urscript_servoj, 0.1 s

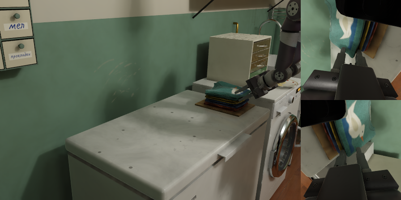R joints -30 34 88 56 -148 52 89, 454 -70 100, 80 -2 -60, 60 -2 80, 30. L joints -29 34 89 55 -151 51 88, 455 60 99, 79 -3 -61, -61 3 -79, 30. Torso joints 915. Base. Camera -66 1338 538, 61 -72 -33, -76 -65 0
servoj([-0.5228, 0.5987, 1.5388, 0.9766, -2.5804, 0.9037, 1.5553]) # right
rq_move(173) # right
servoj([-0.5147, 0.5978, 1.5459, 0.9583, -2.6442, 0.8828, 1.5332]) # left
rq_move(175) # left
set_torso([0.915])
set_base([0.000, 0.000, 0.0000])

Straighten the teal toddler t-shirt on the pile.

servoj([-0.5561, 0.5706, 1.5670, 1.0066, -2.5552, 0.9298, 1.5758]) # right
servoj([-0.5458, 0.5638, 1.5789, 0.9921, -2.6254, 0.9124, 1.5534]) # left
